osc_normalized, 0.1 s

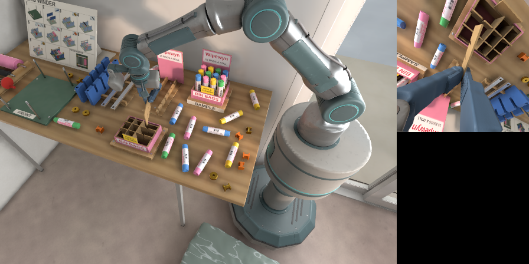R 686 127 152, 6 -17 -98, 95 32 0, 2. Base. Camera 293 681 827, 18 -56 -80, -94 -34 2

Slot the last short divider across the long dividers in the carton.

[-0.028, 0.079, -0.019, 0.003, 0.000, -0.122, 1.00, 0.000, 0.000, 0.000]
